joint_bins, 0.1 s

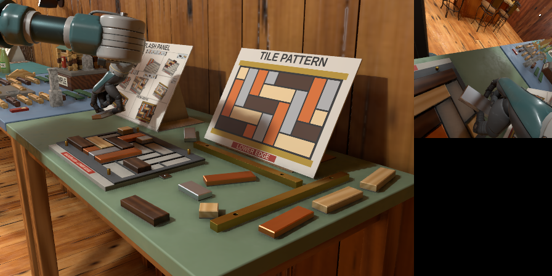R joints 67 71 -78 111 104 -67 -59, 422 -221 924, 0 -13 -99, -3 99 -13, 19, tips 17 23 107, 17 69 108, 7 45 63, -10 43 56, -22 42 51. Torso joints 718. Base. Camera -559 -1092 1232, 84 46 -29, 47 -88 -2

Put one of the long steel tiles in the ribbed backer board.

126 135 128 132 123 134 139 11 128 128 128 128 128 128 128 128 128 128 128 128 128 128 128 128 128 128 128
